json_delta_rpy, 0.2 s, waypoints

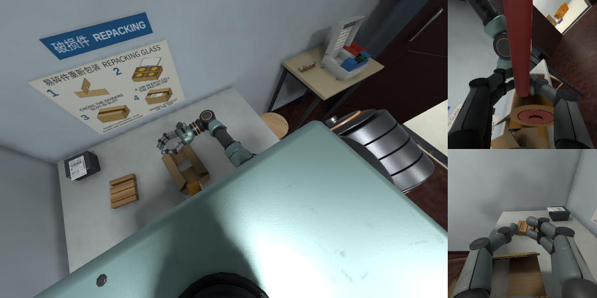R 484 33 240, 0 99 -14, 100 0 0, 12, tips 0 -15 145, 12 14 146, -12 14 147. L 123 8 274, 21 -98 -7, -54 -6 -84, 16, tips 0 17 145, 12 -16 147, -12 -15 146. Base. Camera 103 -33 821, 37 -24 -90, -54 -84 0

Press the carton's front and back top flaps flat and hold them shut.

{"right": {"position": {"x": -0.1, "y": -0.4, "z": 0.0}, "thumb": {"thumb_x": 0.0, "thumb_y": -0.3, "thumb_z": 0.1}, "index": {"index_x": 0.0, "index_y": -0.1, "index_z": 0.0}, "middle": {"middle_x": 0.0, "middle_y": 0.1, "middle_z": 0.1}}, "left": {"position": {"x": -2.1, "y": -5.1, "z": -11.1}, "rotation": {"roll": 4.6, "pitch": -4.9, "yaw": 2.3}, "grip": 0.01, "thumb": {"thumb_x": 0.0, "thumb_y": -22.9, "thumb_z": -10.9}, "index": {"index_x": 0.0, "index_y": 20.6, "index_z": -9.6}, "middle": {"middle_x": 0.0, "middle_y": 14.6, "middle_z": -5.9}}, "base": {"forward": 0.0, "left": -0.1, "turn_left": 0.0}}
